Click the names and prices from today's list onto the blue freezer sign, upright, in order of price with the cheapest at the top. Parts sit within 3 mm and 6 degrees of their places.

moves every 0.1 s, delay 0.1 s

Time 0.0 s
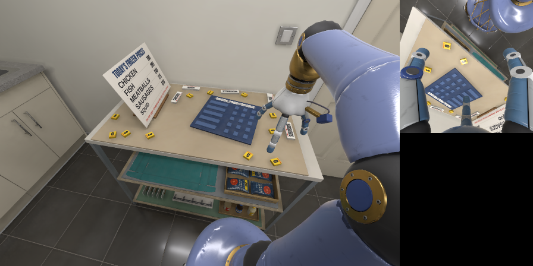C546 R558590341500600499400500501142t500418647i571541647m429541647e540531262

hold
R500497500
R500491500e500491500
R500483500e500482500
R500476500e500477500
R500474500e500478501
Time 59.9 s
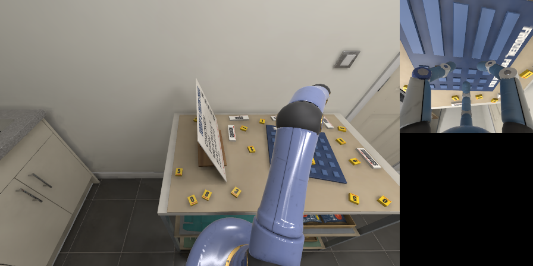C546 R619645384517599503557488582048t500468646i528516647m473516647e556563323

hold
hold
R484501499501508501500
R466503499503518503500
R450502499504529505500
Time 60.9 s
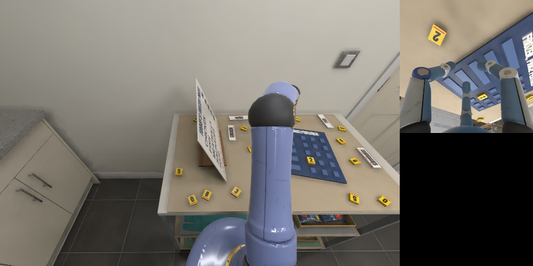C546 R583647384507600501599493514048t500468646i528516647m473516647e537556320

R451518499501536506500
R466524499500527504500
R482521499500516503500
R493514500500508502500e493507506
R498508500500504501500e496506504
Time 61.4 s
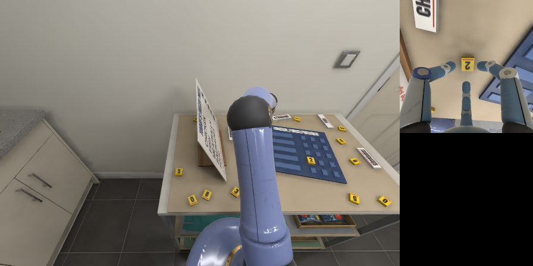C546 R564656383500600500593500464048t500468646i528516647m473516647e525557320

hold
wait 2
R500500500
hold
R501501500
R503507500
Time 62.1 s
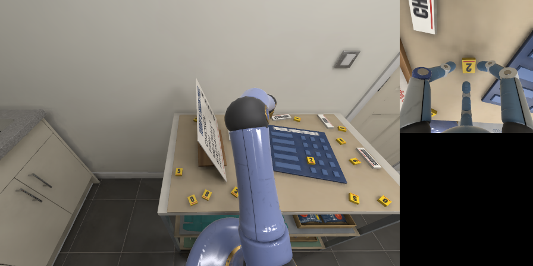C546 R564657383500600500592500462048t500468646i528516647m473516647e524559322

R505513501
R504514501
R502511501t500502500i498498500m502499500
R500507500i496498499m504498499
R500504500t500506498i492495497m508495497
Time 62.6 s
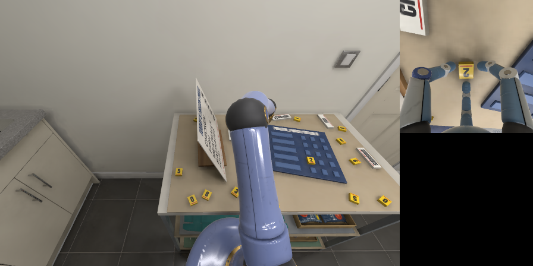C546 R565663384500600499592500462047t500469646i527516647m473516647e525561324

R500502500t500501500i499499500m501499500
Rt500503499i496498499m504498499
Rt500500501i501500501m499501501
Rt500506501i495497501m505497501
Rt500510501i493496501m507496501
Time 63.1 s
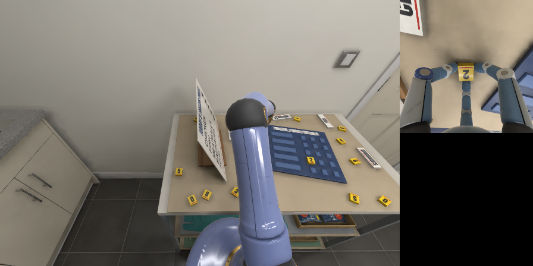C546 R565664384500600500592500462036t500473646i522513646m478513646e525562324

Rt500501499i498499499m502499499
Rt500503497i494496496m505497496
Rt500506496i490493494m509494494
Ri491494496m508495496
Rm507496497
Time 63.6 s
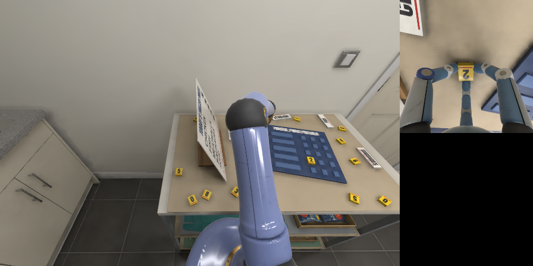C546 R565664384500600500592500462031t500475646i520511646m481511645e525562324

Rm507497498
hold
hold
R500492500
R502484499499498500500
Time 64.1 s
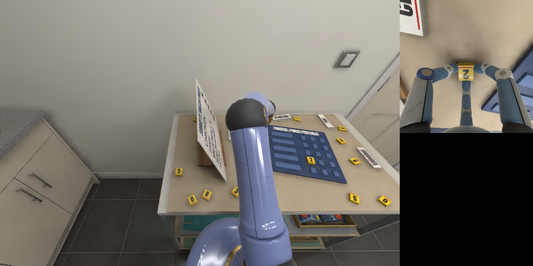C546 R565664384500600500592500462031t500475646i520511646m481511645e525562324

R509477498499488500500
R518475498500477500500
R530477497500467500500
R537482496500460500500
R540487496500457499500
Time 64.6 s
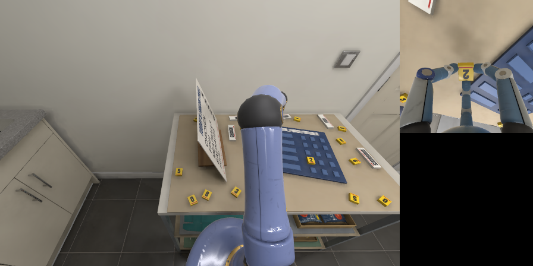C546 R574652383500600499600500499031t500475646i520511646m481511645e531557321

R539490496500456499500
R537493497499456500500
R537495497499455500500i493494496
R536497496500455500500
R535497496500456499500
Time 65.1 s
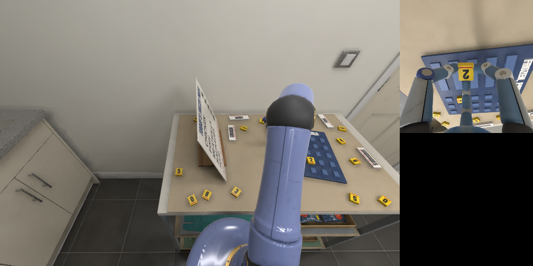C546 R594648381500600499569500572031t500475646i520511646m481511645e547557320

R535498496500456499500
R535500496500456500500
R536501496500456500500
R537502496500456500500
R539504495500456500500
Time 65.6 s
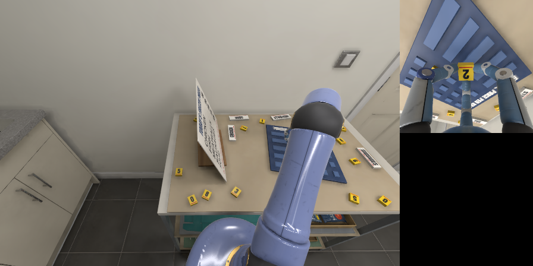C546 R613648379500600500495500600031t500475646i520511645m481511645e562560319

R540507495500457499500
R537512496500461499500
R531514497500468500500
R520514497500479500500
R510511498500488499500
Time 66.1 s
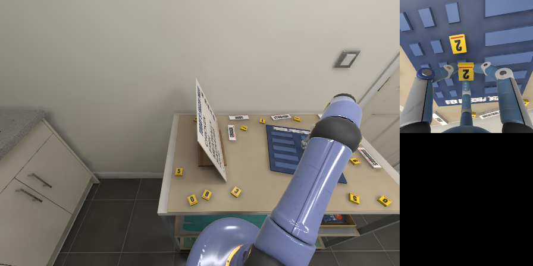C546 R632653377499600500433500574031t500475646i520511645m481511645e578571318

R503506499500494499500
R501503500
hold
hold
hold
R499504502i493494497m506495497
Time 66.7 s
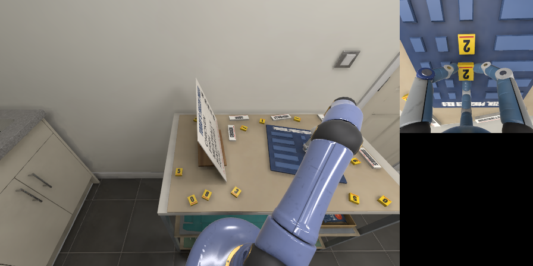C546 R633656376500600500427500569031t500475646i520511645m481511645e580573318

R498509504499500500500e497507508
R499510503e497507508
R500509501e499504504
R500506500e501503501
R500505500e501502500
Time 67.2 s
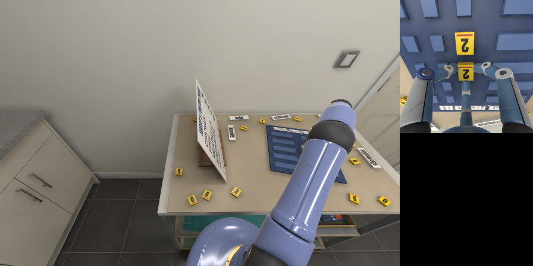C546 R633660377500600499428501569031t500475646i521511645m481510645e580576320

R500504500
R500504500
R500504500
R500504500
hold
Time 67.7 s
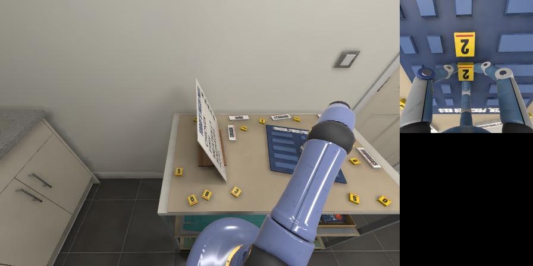C546 R633662378500600499428501569031t500475646i521511645m481510645e580576321

hold
R500502500
R500501500t500505498i494495497m504498498
Rt500502499i498498499m501499499
R500500500t500499500i501500500m499500500
R500493500t500499500i501501500m499501500
R498485501i500501501m499501501
R492478507501500500500t500504499i495498499m504499499
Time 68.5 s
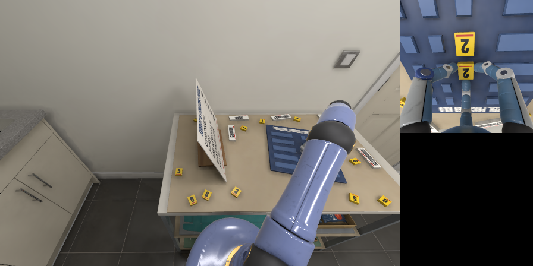C546 R633660377500600499428501569034t500473646i522512645m480511645e580576320

R484477515503499500500t500507498i491496497m508496497
R473480526505498500500t500508498i490495496m509495496
R464483534507497500500t500501501i500500502m500500502
R458487538508497500500t500503502i498499503m501499503
R458490539509496500500t500507502i497498503m503498503
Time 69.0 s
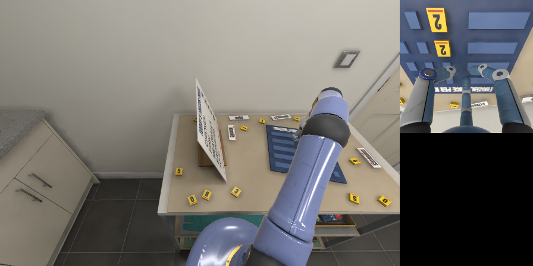C546 R620650390500600507425495566021t500479645i515509645m486508644e574571321

R458493540509496500500t500509501i497499501m502499501
R458495540510496499500t500504500i496498500m503498500
R457497540511496499500t500501499i497498499m503499499
R457497540511496499500t500504498i492495497m507496497
R458499540510496499500t500501500i499499500m501500500
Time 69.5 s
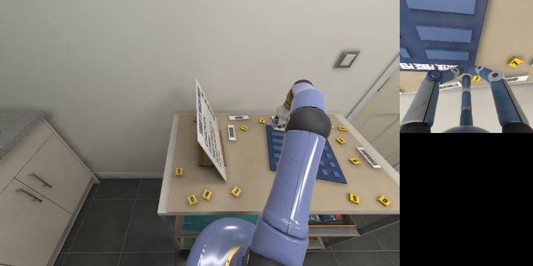C546 R598647412500597524421486559009t500487646i510506646m490506646e564568324

R458501540510496499500t500503499i497498498m502498499
R458502540511496499500t500505498i494497497m505497497
R458504540510496499500t500499501i502502501m498501501
R459506540509496498500m497502502
R459510540509497498500
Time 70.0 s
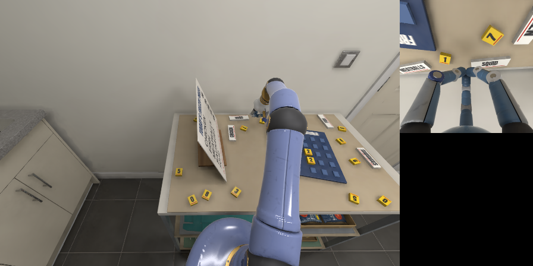C546 R575648433500592540416478550003t500490645i507504645m492504645e555573331

R464513534508498499500i502501501
R472514527506498499500
R484513517
R493511508502499500500
R498506502
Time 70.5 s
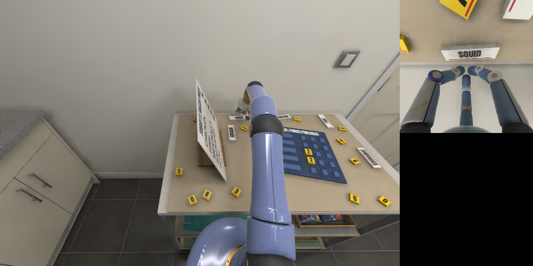C546 R561654448501588548414476545008t500488647i510506646m490506646e547585338

R500502500501500500500
R500501500
hold
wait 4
R501499500
hold
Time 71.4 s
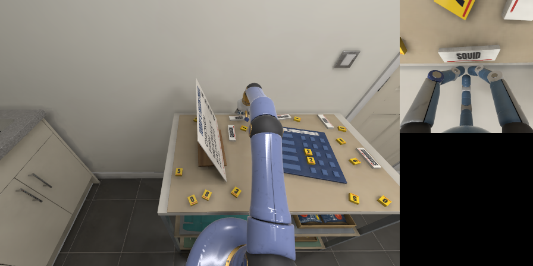C546 R560655448500587549414475545008t500488647i510506646m490506646e547586338

hold
hold
R498507499
R496514498
R497514498
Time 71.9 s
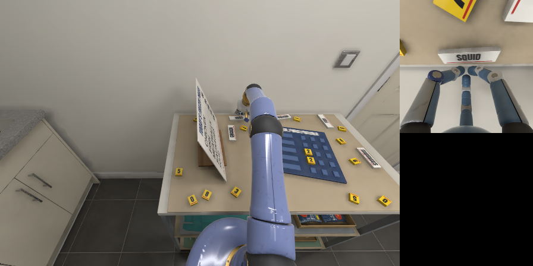C546 R560657448500587549414475545008t500488647i510506646m490506646e547586338

R499510499
R500507499
R500505499
R498503497
R495502493
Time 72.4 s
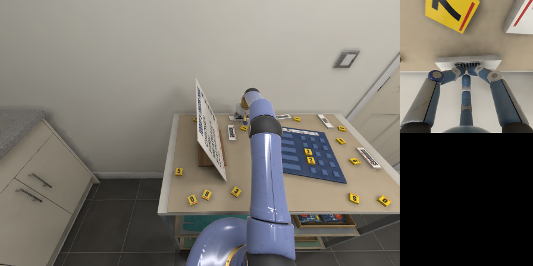C546 R560661447501587549414475545007t500489646i510506646m490506646e547586339

R491502486500500501500
R489502481
R490502482t500497502i501500501
R492502487
R495502493t500496502
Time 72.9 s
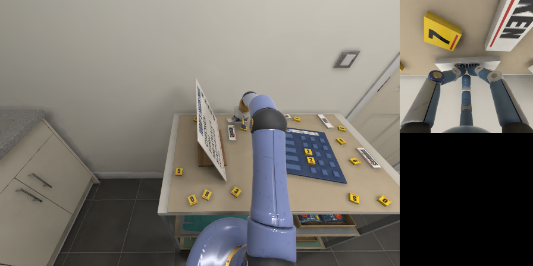C546 R556661440500586550414474544006t500490646i509506646m490506646e545576335

Ri502500500
Rt500495502
hold
R499501499i501500500
R499495499t500495502
R499487499t500492502i502502500m497502500
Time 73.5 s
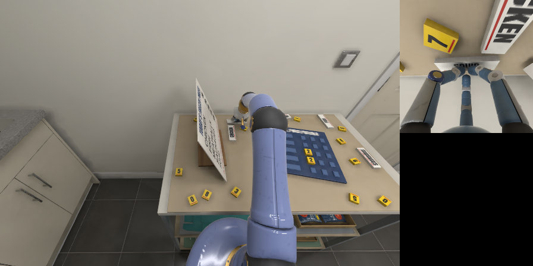C546 R555661439500587550414475545008t500488646i511506646m490506646e544574333

R498476495t500489500i507504500m492504500
R497471488t500488499i512507500m488507500
R495474473t500487499i515509501m485509501e492465477
R492480459t500486499i516509500m484509500e491458469
R490486450t500484499i516509500m484510500
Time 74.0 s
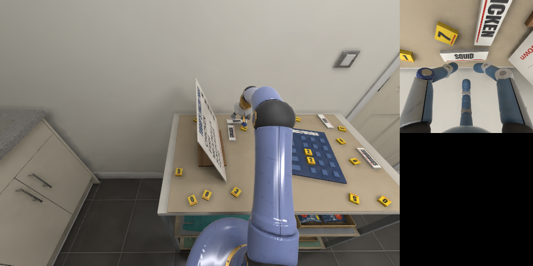C546 R553649431500587550414474544040t500471647i523514647m476513647e542565327

R489492449499499500500t500483500i516509500m484509500
R491494458t500482500i517510500m484510500
R494494470t500482500i517510500m483510500
R497497484t500482500i517510500m483510500
R499499495t500482500i516509500m484509500
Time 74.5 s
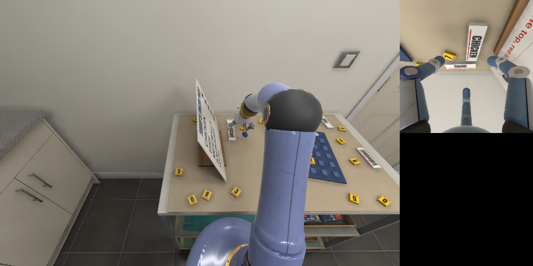C546 R548645410500587550414475544096t500444647i548528647m452528647e540548310

Rt500483500i516509499m484509499
Rt500484500i515509499m485509499
Rt500491500
Rt500493500
hold
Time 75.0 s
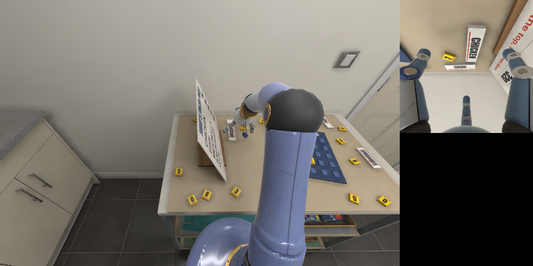C546 R548645409500587549414475544142t500420647i570541646m430541646e540547310

Rt500499500
B500499500
B500492500
B499479501
B499466501
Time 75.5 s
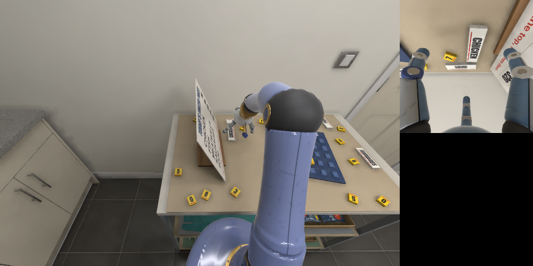C546 R548645409500587549414475544142t500418647i571541646m429541646e540547310

B499458501
B499456501
B499460501
B499469501
B499483501
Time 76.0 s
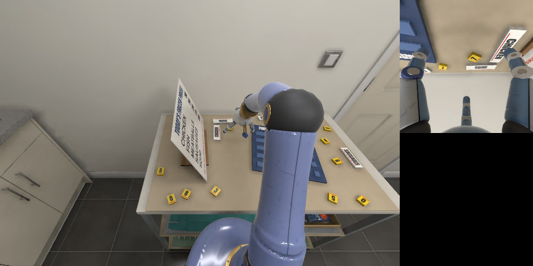C546 R548645409500587549414475544142t500418647i571541646m429541646e538547310

hold
hold
hold
hold
hold
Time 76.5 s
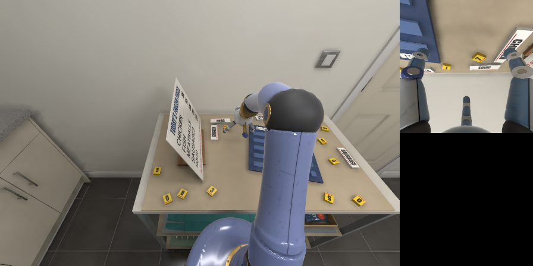C546 R548645409500587549414475544142t500418647i571541646m429541646e540547310

R499500502
R493500515
R485500530500499500500
R478500545499498500500
R475498552499498500500
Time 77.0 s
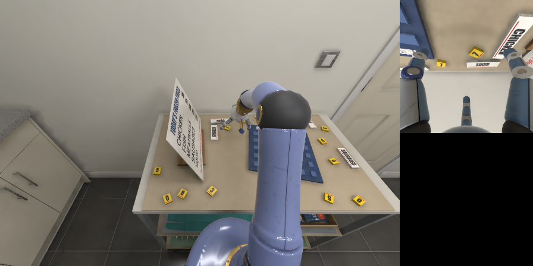C546 R544645418499587549413475543142t500418647i571541646m429541646e538550314

R473499555500498500500
R473502554500497499500
R477510545
R483518534500498500500
R490518519
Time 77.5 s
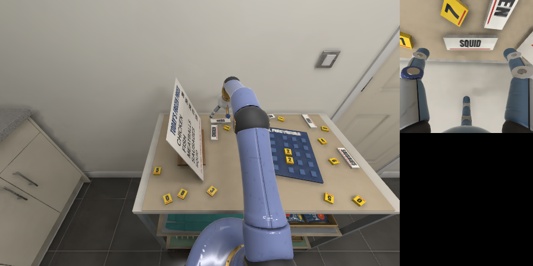C546 R531648444498589546412477541142t500418647i571541646m429541646e532574333

R496514508
R499507502
R500503501
hold
hold
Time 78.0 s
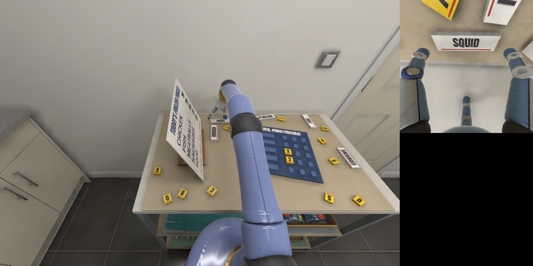C546 R530653448497589546411477540142t500418647i571541646m429541646e532584338

hold
R500508500500501501500
R500516499500502501500
R501517500
R500512500t500503500i498498501m502498501
R500507500t500503501i495497502m505497502
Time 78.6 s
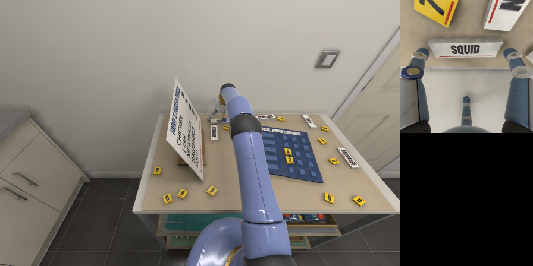C546 R530658447497589546412476541142t500418647i571541646m429541646e532585339

R500504500t500506502i490494504m510494504
Rt500500499i499500500m501499500
Rt500503501i497498501m503498501
Rt500507502i493495502m506496502
Rt500509503i489493503m510494503
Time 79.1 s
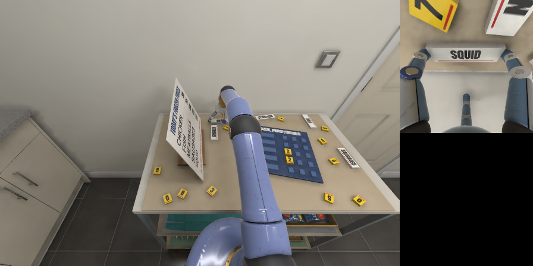C546 R530660448498588547412476541138t500421647i566539648m435538648e531586339

hold
Rt500509502i491492502m506497501
Ri493491502
hold
Ri494490502
R500496500
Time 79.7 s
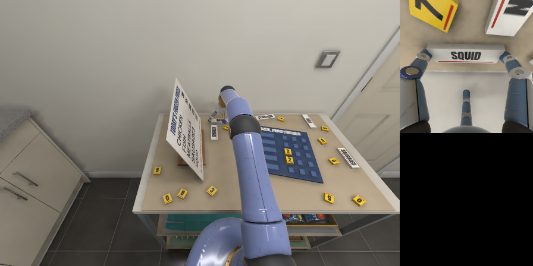C546 R530660448498588547412476541126t500424648i562539648m446531651e531586339

R500489500
R502481495500505500500
R506476485500514500500i493489502
R510477473500525500500
R515480462500534500500
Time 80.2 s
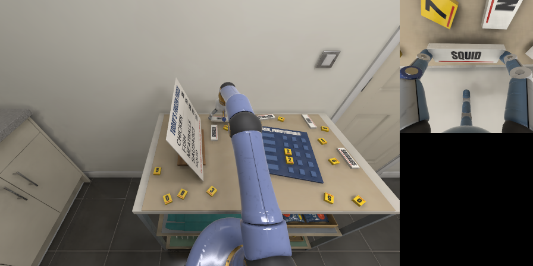C546 R531654445502588547416476549126t500424648i563539648m446531651e529579336

R518484458500539500500
R519488457500541500500e462482478
R517492460499542500500
R516494462499542500500
R516495463499541500500
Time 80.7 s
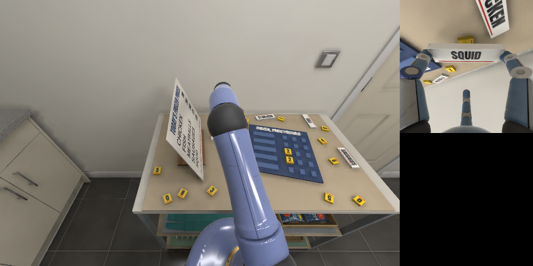C546 R541646424530588536466475591126t500424648i563539648m446532651e513565324

R516496463499541499500t499508501i492488502
R516497465498542499500
R516498466498542500500
R517499466499542500500
R517499465499541500500
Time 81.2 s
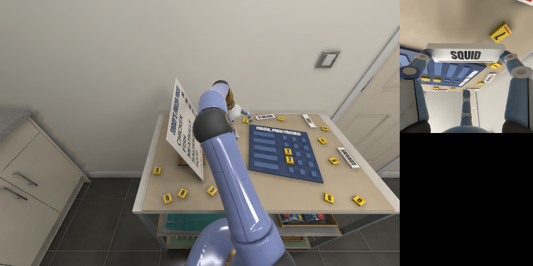C546 R550644404546589505536476590127t500423647i563538648m446532651e506568323

R517500465499541500500
R517500465499541500500
R518501465499541500500e509507509
R518501464498542501500e511507509
R519502462499542501500
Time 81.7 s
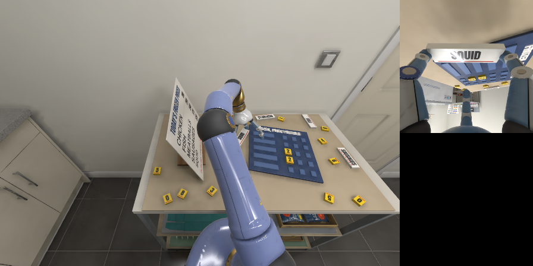C546 R558644385537589473588476542127t500423647i564538648m446532651e508571326

R520503461499541500500
R521505458499541501500
R522506457499541501500
R522509458499537501500
R519511462499531501500t499509503i493488503
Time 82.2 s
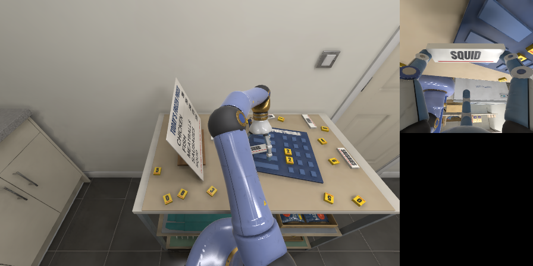C546 R568646363508589454593477470127t500423647i564538648m446532651e516569328

R514512471500523500500
R508511484500514500500
R503508493500507500500t499508502i491489503
R501504498499503500500
R500501499
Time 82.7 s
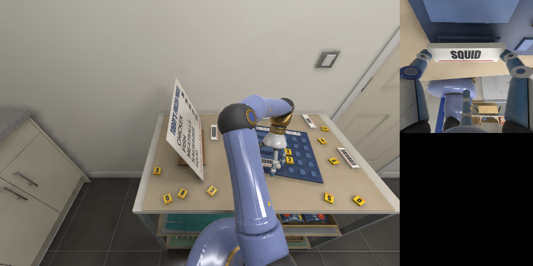C546 R573651350490588454575477438127t500423648i565537648m446532651e521568328

R500500500500500500500
R500500500
hold
hold
R502503501499500500500
R504506501498500500500
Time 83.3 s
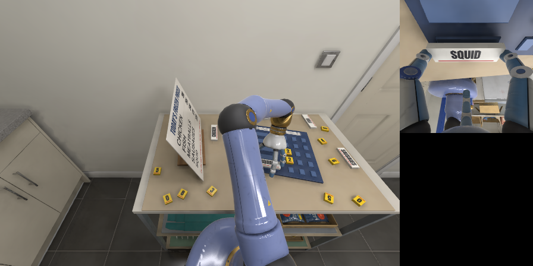C546 R573652350489588454575477438127t500423648i565537648m446532651e521569329

R503507501
R501507501
R500506500
R500505500
R500504500
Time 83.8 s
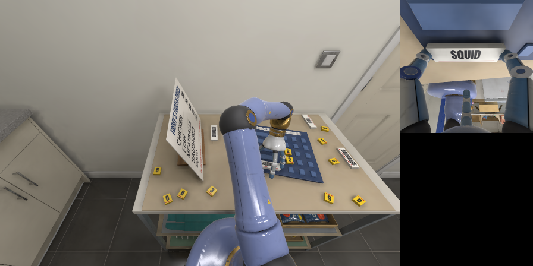C546 R574656350489587452575476438127t500423648i565537648m446532651e523571331

R500504500
R500504500
R500504500
hold
hold
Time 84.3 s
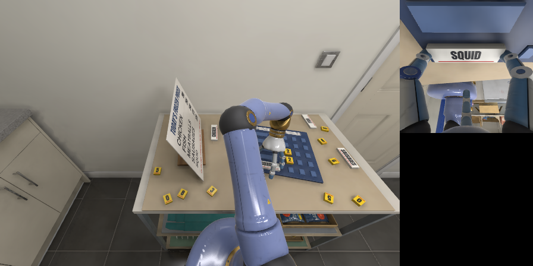C546 R574657351489588453575476438127t500423648i564538648m446532651e523572331

R500502499
R500501499t499506501i493492502
Rt500502501i498497501
Rt500499500i501500500m499500500
Rt500499500i501501500m499501500
Rt500499500i502501500m498501500
R500501500t500498500m497502501
Rt500496500i502501501m497502501
Rt500496500
Rt500496499
Rt500497499i501499500
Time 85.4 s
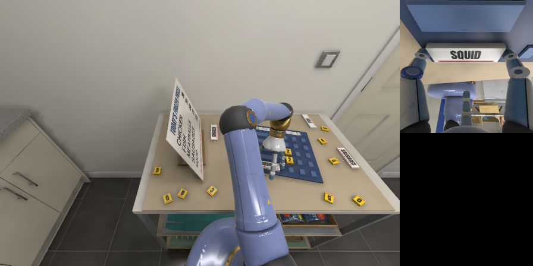C546 R574656350489588453575476438136t500419647i567541648m442534652e523572331

R500500500e497504502
R500493500
R499485501500499500500t500500501
R493479508502494502500t500501500i501500499m495503498
R485478519505487504500t500502500i502501499m491505497
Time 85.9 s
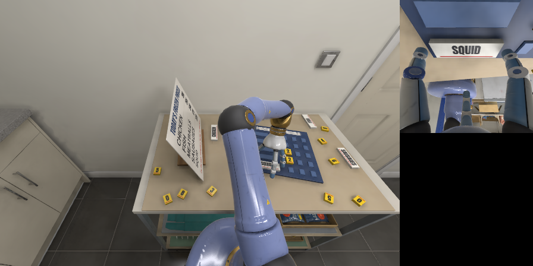C546 R574652351490588453576476439138t500416647i568540648m442534652e522571330

R475481532508479506500m490505496
R468485542510472508500i502501499m492504497
R464490547511466508500m495503497
R463494548512463507500i501500499
R463498548512460506500
